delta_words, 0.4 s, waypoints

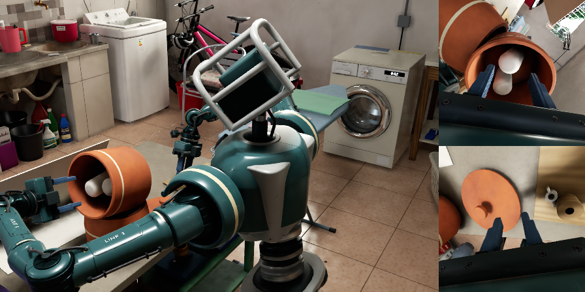R -127 763 1426, -20 94 -28, 51 34 79, 33. L -391 621 1064, 54 23 81, -20 -90 39, 59. Base. Camera 865, 0 41 91, 100 0 0

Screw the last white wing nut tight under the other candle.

R right 14 down 16 away 36 tipaway 14 ccw 26 tipright 2 L left 2 down 1 away 2 tipnear 3 ccw 2 tipright 5
